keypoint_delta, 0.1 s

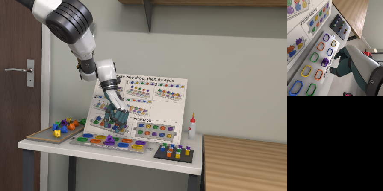R -103 259 969, -31 95 -9, 91 27 -33, 19, tips 15 23 124, 15 71 126, 7 43 74, -10 40 66, -21 39 59. Base. Camera 336, 1 13 99, 100 -6 0

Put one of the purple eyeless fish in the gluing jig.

R488503483530509538516503528t500499500i500500500m500500500r500500499l500500500 B500500500
